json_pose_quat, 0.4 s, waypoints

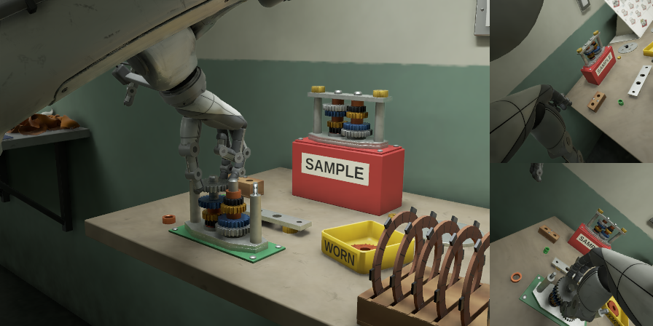R 502 194 93, 0 0 -100, 92 39 0, 46, tips 14 20 134, 26 83 136, 7 83 135, -11 47 60. L 500 480 189, 0 0 -100, -100 0 0, 104, tips 9 10 133, 25 -112 135, 6 -113 135, -11 -113 131. Camera 236 -559 303, 38 90 -23, 92 -39 -1
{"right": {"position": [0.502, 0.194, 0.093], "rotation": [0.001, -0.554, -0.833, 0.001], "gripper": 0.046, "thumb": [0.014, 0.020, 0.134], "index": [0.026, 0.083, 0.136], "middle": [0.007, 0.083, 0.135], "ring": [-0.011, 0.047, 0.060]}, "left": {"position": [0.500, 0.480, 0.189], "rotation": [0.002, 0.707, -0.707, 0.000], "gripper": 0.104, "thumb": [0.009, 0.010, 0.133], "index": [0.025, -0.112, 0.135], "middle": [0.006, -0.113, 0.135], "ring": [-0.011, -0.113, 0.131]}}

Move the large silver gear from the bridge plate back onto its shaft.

{"right": {"position": [0.502, 0.193, 0.078], "gripper": 0.031, "thumb": [0.013, 0.037, 0.131], "index": [0.025, 0.075, 0.135], "middle": [0.007, 0.075, 0.134]}, "left": {"rotation": [0.001, 0.707, -0.707, 0.000]}}
